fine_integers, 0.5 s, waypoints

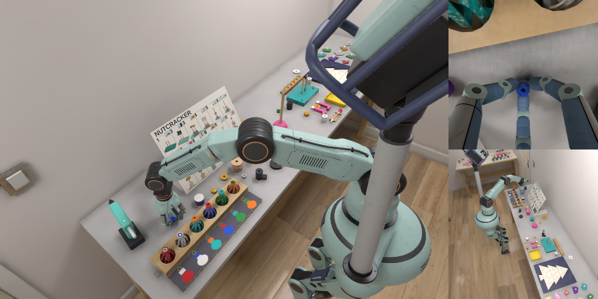R 526 383 21, 0 0 -100, 67 75 0, 17, tips 0 -17 146, 16 8 146, -13 8 146. Base. Camera -56 686 970, 49 -53 -70, -77 -63 -6
52618,38262,2087,-11195,-29350,72,1673,0,-1656,14625,1550,806,14610,-1304,754,14634,0,0,0

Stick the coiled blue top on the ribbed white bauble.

52624,38266,1556,-11201,-29361,37,192,0,-1441,14539,1311,653,14507,-1104,454,14534,0,4,0
